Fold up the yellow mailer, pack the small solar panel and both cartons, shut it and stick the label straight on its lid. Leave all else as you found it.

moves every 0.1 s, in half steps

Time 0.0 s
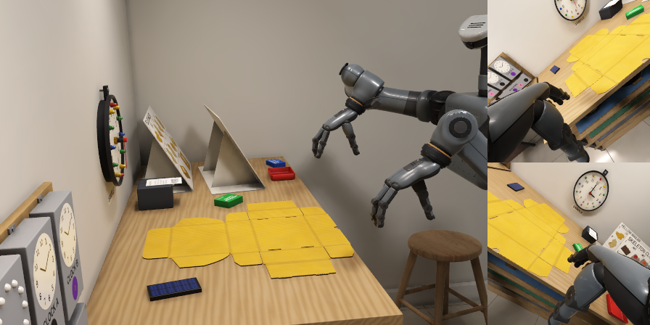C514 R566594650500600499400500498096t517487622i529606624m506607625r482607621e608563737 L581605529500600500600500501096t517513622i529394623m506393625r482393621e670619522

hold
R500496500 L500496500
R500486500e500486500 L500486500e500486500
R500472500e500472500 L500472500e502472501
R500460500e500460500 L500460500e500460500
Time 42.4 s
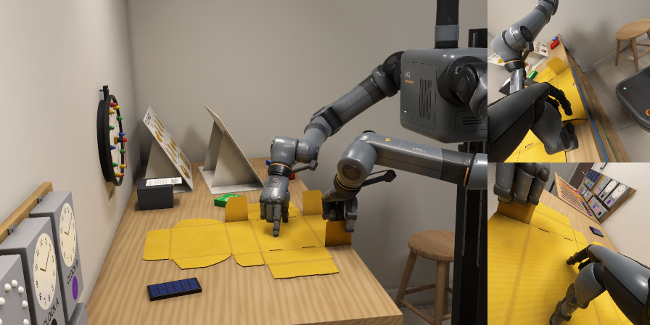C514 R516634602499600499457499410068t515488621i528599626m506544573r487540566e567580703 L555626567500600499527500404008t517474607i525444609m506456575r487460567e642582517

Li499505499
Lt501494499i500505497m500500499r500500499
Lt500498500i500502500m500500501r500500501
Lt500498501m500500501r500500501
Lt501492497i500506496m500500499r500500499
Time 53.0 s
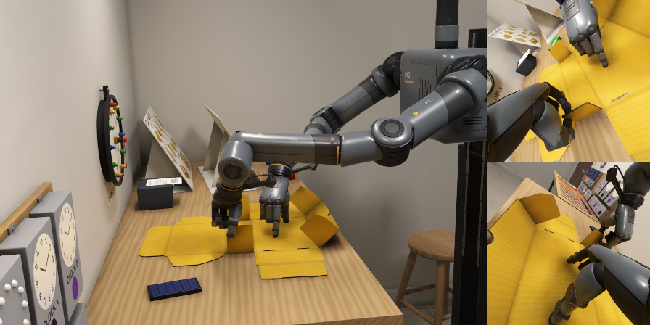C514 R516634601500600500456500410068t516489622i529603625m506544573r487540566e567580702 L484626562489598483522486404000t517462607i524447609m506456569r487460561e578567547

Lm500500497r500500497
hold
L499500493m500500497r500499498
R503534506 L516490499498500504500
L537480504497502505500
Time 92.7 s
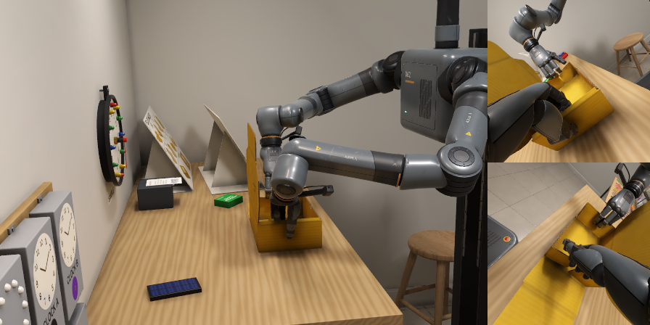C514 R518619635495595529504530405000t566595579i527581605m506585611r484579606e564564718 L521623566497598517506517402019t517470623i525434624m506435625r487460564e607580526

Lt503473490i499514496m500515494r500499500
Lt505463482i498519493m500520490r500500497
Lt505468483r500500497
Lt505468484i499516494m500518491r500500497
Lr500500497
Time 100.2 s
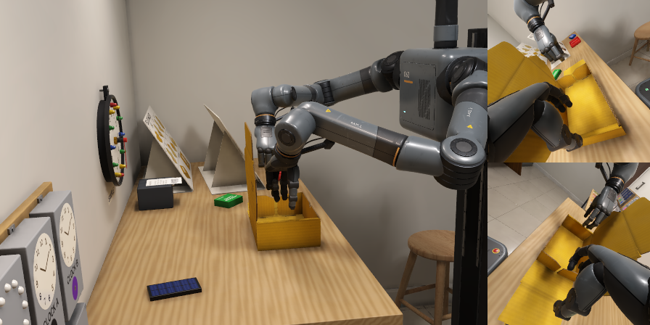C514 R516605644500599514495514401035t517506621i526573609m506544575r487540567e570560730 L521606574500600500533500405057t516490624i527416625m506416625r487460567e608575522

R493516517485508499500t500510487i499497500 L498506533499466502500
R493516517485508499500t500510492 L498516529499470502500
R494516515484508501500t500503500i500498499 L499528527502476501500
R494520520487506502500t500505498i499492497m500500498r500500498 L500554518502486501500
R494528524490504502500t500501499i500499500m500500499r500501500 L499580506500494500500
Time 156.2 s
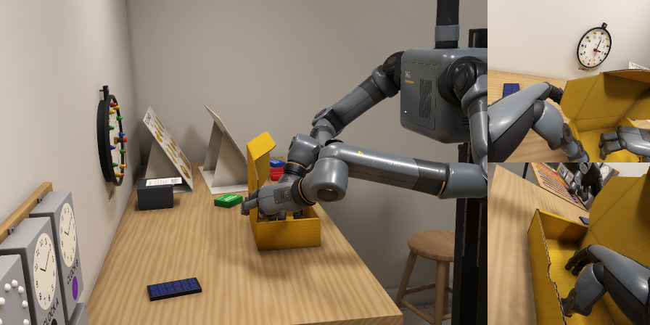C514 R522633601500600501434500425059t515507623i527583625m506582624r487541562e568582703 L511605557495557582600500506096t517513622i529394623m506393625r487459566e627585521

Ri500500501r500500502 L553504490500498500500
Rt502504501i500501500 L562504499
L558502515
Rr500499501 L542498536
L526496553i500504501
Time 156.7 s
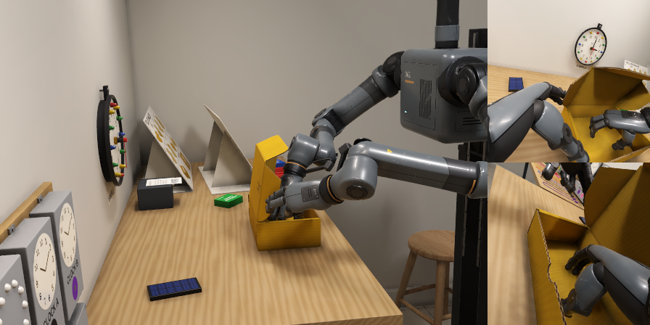C514 R522633601500600501434500425059t514507623i527582624m506582624r487541564e568582703 L526604559494558581600501507096t517513622i529390622m506393625r487459566e643585520

L505494564i499505502
Ri500500501 L483492566i499506502
R501536507t502505501 L464492563
Rr500500499 L449496552i499505502
Rt502506501m500499501 L437498537
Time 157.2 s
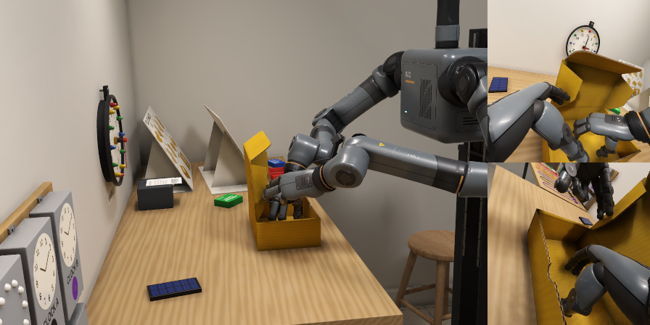C514 R522633601500600500434500425059t514507623i527583625m506583624r487540565e568582703 L522602575494557582600500507096t517513622i529397624m506393625r487459566e637587522

Rt502507500i500498499r500501498 L438500524
Rt503509500m500498500r500501498 L460502511i500498499
R502536505t502508500i500498500r500500497 Li500497499
Rt502507500m500499500r500500497 L494504499
Rt502506500i500501500r500500499 Lm500497499
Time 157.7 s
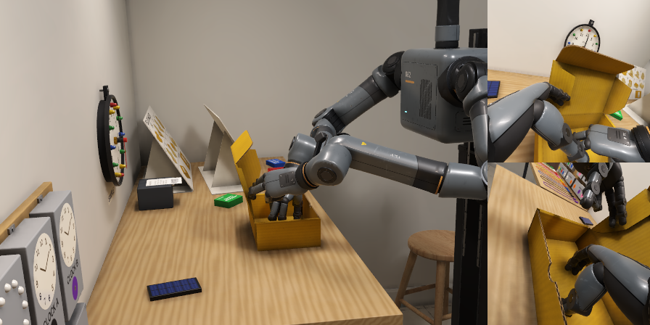C514 R522633601500600501434500425058t514508623i527581625m506583624r487541561e568582703 L515602578494557582600501507096t517513622i529396624m506395625r487459566e629588523

Rt502505500
Rm500500501r500500502 Lm500496499
Rt502504501
Rr500500502
Rr500500502 Lm500495499
Ri500501500m500501500
hold
Rr500500501 L504504493m500495499
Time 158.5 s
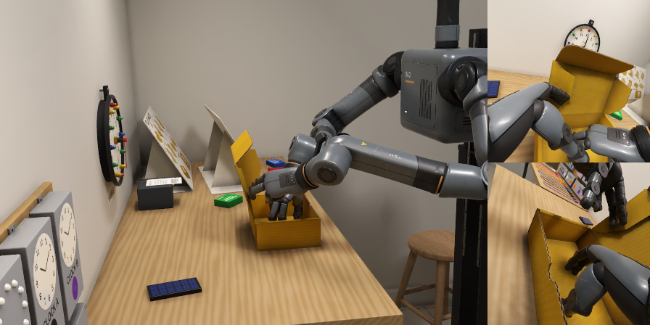C514 R522633601500600501434500425058t514508623i527582624m506583624r487541564e568582703 L515602578494557582600501507096t517513622i529394624m506394625r487459566e629588523

L533504484
Rt502503501 L557504469
L558504454m500498499
L544504442m500502500
L518504432i500499500m500503501
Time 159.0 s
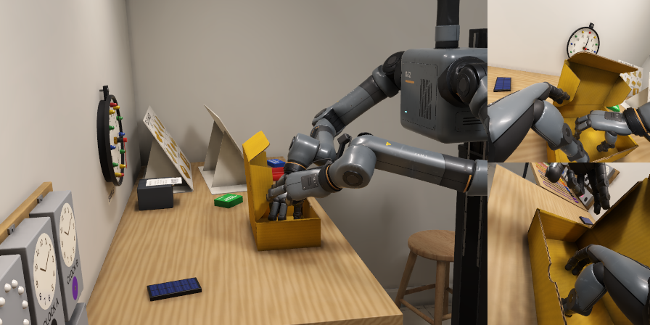C514 R522633601500600501434501425058t514508623i527582624m506583624r487541565e568582703 L528602569494557582600501507096t517513622i529394624m506390624r487459566e644586520

L497504433m500503501
L492504460
Rr500500501 L493502487
hold
hold
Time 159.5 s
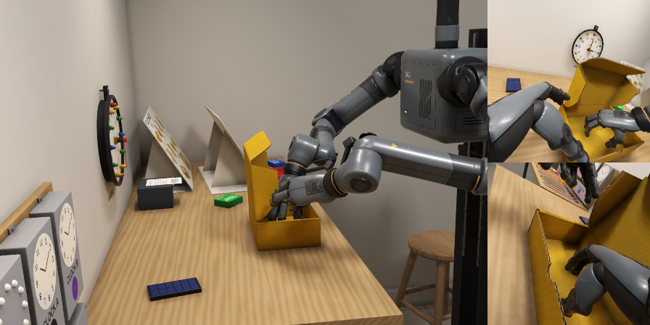C514 R522633601500600501434501425058t514507623i527582624m506582624r487541565e568582703 L528601560494557582600501507096t517513622i529395624m506393625r487459566e644584519

hold
R503490511 L506502476488508505500
R507446517 L517502455477514513500
R511408522490504502500t501500500i500501500r500499501 L522498450473518517500
R521404529487504500500 L522496455474516515500
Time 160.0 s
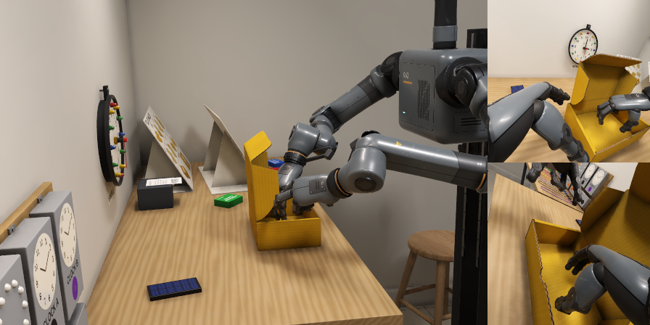C514 R524623603500600499433499426057t516510624i527583624m506583624r487540566e568579708 L531602552496568573600509497096t517513622i529395624m506393625r487459566e647582517

R516440522491502500500r500500501e519510524 L512496473484510509500
R503480506e533546488
R496500498e541564470
Re545564463
R500500500e548560457
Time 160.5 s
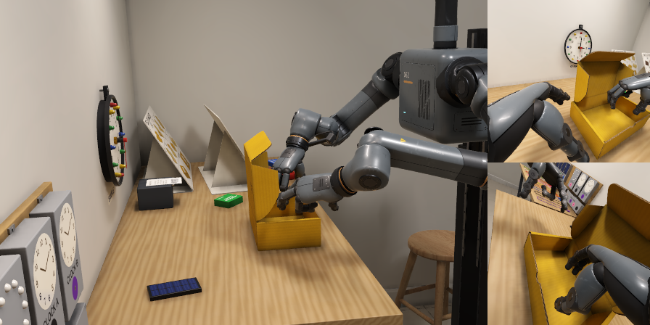C514 R526615606501600495433497426058t516509624i527583624m506583624r487540567e577590706 L532602548496573569599513492096t517513622i529395624m506393625r487459566e647581517

R499498502501502503500e550556452
R505488516495502502500e553546474 L500500491494504503500t500495502i500505501m500505500
R518468548484504501500e557532526 L494502469484510509500t500490502m500511500
R528460579480502503500e564518568 L485502456475516514500i500503500
R529472599485494508500 L476502456472518515500i500500499m500505500
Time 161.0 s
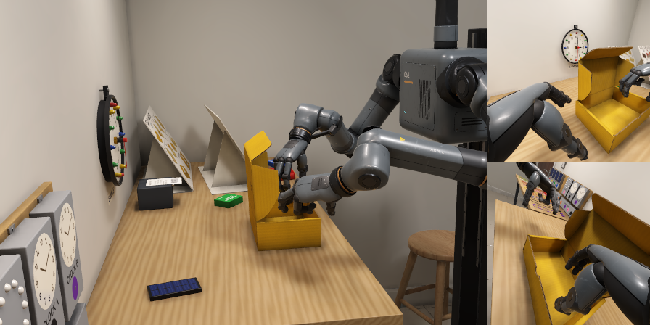C514 R529609615499599485431489428058t516509624i527583624m506583624r487540567e592601708 L531602542496580560597518483085t517504624i528404626m506402625r487459566e644579516

R526486604487488511500 L470504455472518515500t500498500i500498498
R522490604490488510500 L467506451472518515500i500497498
R519490605490488510500 L467506451471518516500i500496498
R514488605490488510500e580468579 L467506451471518516500i500496498
R509488607490488510500e577464568 L468504454472518515500i501495498
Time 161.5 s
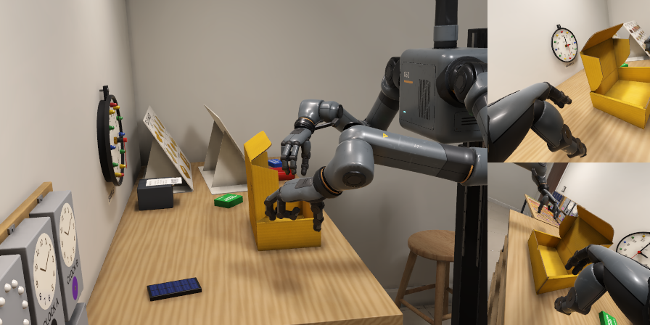C514 R535605644491596474442473423058t516509624i527583624m506583624r487540567e614596732 L521604528492592538589524461081t517502624i528406627m506403625r487459566e633576514

R502488607490488510500e571458558 L468504454472518515500t500496501i501494499m500502500
R497486607490488510500e564460545 L468506454472518515500t500501500i501493498m500501500
R496486609490488510500e556470532 L469508452472518515500t500501500i500498498
R496486609493488510500e545484517 L469508452471518516500t500502499
R495486608493488510500 L468506454471518516500i500503500
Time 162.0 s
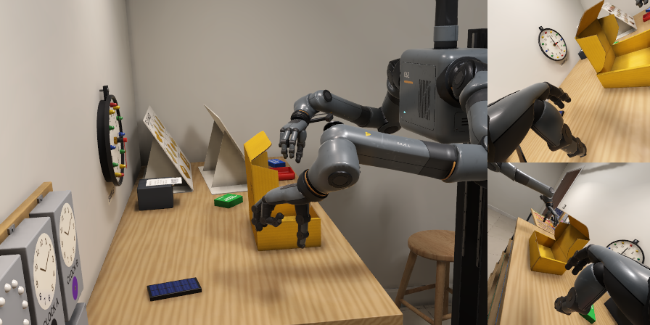C514 R535601673484592463455460420058t516509624i527583624m506583624r487540567e632587743 L512606514483597515576523440082t517502624i528402625m506404625r487459566e622573515

R495486608490488510500 L468506454472518515500t500494501i500501501m500503500
R495488608488488510500 L468506454472518515500t500501500i500501500m500499500
R497490587492490507500 L469508452471516516500t500501500m500499500
R500496543 L469508452471516516500i500501499
R500500509 L469508452472518515500
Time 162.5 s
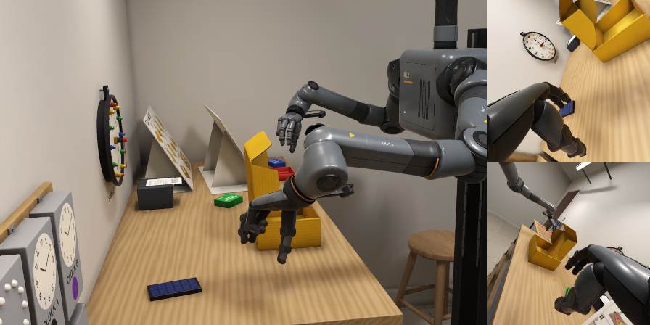C514 R534597696480587454466450420058t516509624i527583624m506583624r487540567e635588742 L503608501469595493562514423081t517502624i528404625m506404625r487459566e612570517

L468508449472518515500
R498500499 L475506462477514513500
L487502482487508507500
hold
hold
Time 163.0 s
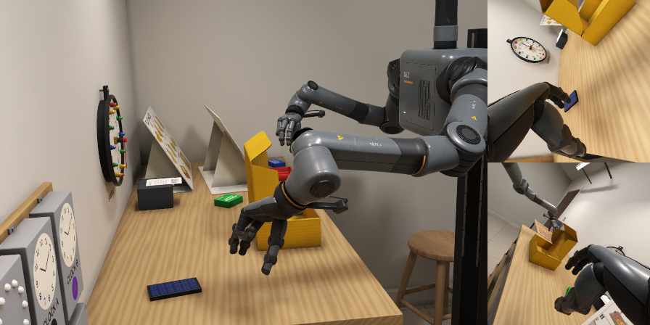C514 R534597696480587454466450420058t516509624i527583624m506583624r487540567e635588743 L497609492460590482552506415081t517502624i528404625m506404625r487459566e605567519

hold
hold
hold
R504500502 L504498500
hold
R502498501
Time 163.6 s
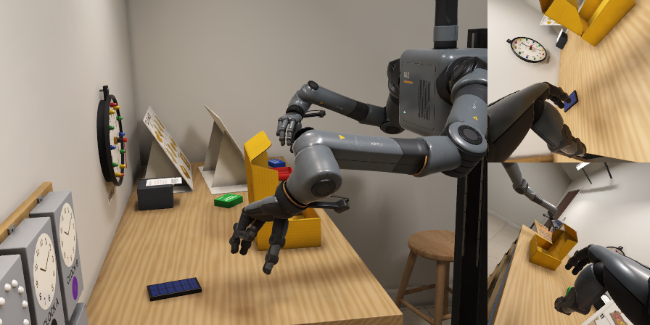C514 R535597696480587454466450420058t516509624i527583624m506583624r487540567e635588743 L498609492460590482552506415081t517502624i528404625m506404625r487459566e606567518

hold
hold
hold
B507500493
B521500481
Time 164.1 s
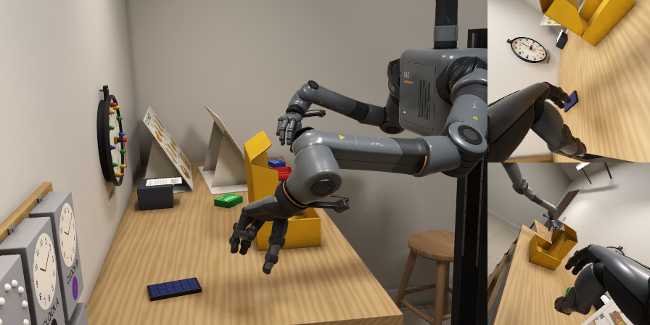C514 R534596697480587455465450420058t516509624i527583624m506583624r487540567e635588743 L497608493460590482552506415081t517502624i528404625m506404625r487459566e604567519

R495504502 B536499468
R489508504 L487508504 B545498460
B546498461
B537499470
B522500484
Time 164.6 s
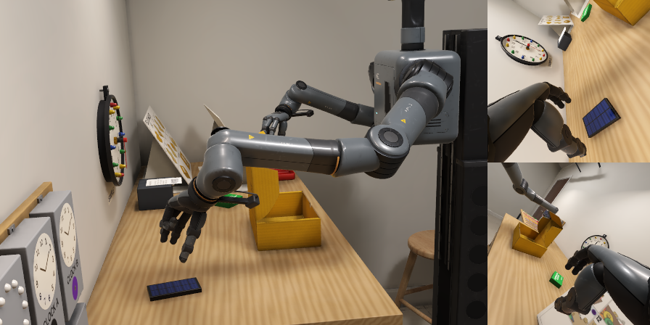C514 R520598711475587458455451426058t516509624i527583624m506583624r487540567e628588743 L455610515458590488540506409081t517502624i528404625m506404625r487459566e567567525

R510492495499500502500 L513492494
hold
hold
R499502502
hold
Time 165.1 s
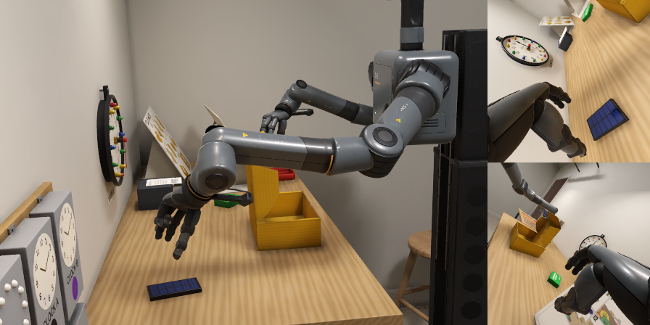C514 R521596711474587457455450426058t516509624i527583624m506583624r487540567e627588743 L455609515458590488539506408081t517502624i528404625m506404625r487459566e565567525

hold
L503498499
hold
hold
hold
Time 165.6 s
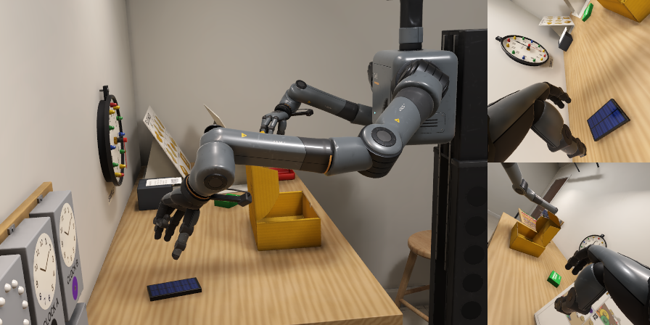C514 R521597712474587457454450426058t516509624i527583624m506583624r487540567e627588743 L455609515458590488539506408081t517502624i528404625m506404625r487459566e565567525

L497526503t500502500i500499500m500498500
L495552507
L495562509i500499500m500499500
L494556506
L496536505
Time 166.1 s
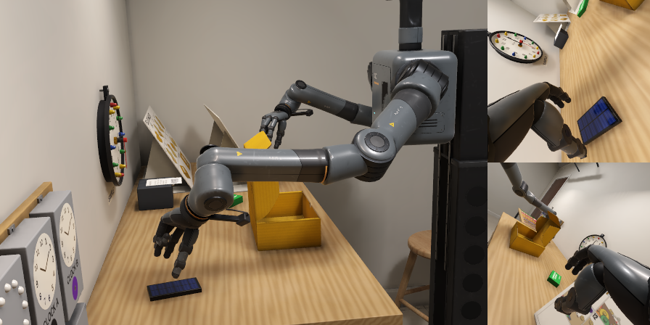C514 R521597712474587457454450426058t516509624i527583624m506583624r487540567e627588743 L453621517458590488539506408085t517504624i528403625m506403625r487459566e562570529

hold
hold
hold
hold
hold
